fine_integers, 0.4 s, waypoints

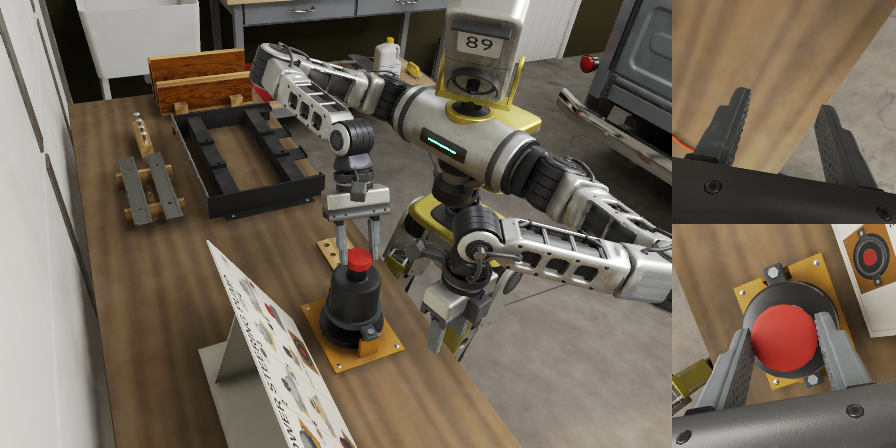R 398 69 199, 17 39 -91, 91 -42 -1, 46. L 400 280 182, 0 0 -100, -100 3 0, 50. Base. Camera 913 547 828, -54 -57 -63, -76 65 6
39779,6913,19925,-24050,-15369,-5260,4583,39990,28028,18215,-21899,22523,-33,4957,0,0,0

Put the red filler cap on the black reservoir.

39776,6928,19467,-24056,-15365,-5262,3998,39987,28022,18220,-21898,22523,-32,4957,-12,0,-1
